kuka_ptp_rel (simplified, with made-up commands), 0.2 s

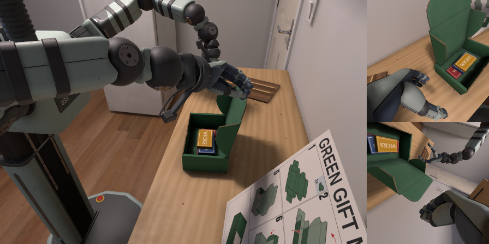R joints 137 41 51 105 14 -1 -126, 608 -101 1141, 86 0 -51, 1 100 1, 0, tips 11 36 104, 18 41 105, 4 43 106, -11 42 102. L joints 125 42 50 90 44 -33 -30, 524 183 984, -43 -40 -81, -90 20 38, 72, tips 13 3 104, 17 -81 105, 4 -82 105, -11 -82 102. Torso joints 704. Base. Camera 552 -548 1399, -13 79 -60, 99 14 -4

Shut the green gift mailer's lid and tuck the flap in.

R: PTP_REL {A1 -3.01, A2 -6.20, A3 1.48, A4 -4.29, A5 -1.79, A6 2.00, A7 0.80}
L: PTP_REL {A1 -6.53, A2 -7.85, A3 -1.93, A4 -18.19, A5 -2.36, A6 -16.20, A7 -4.93}
L: GRIP(71.4)
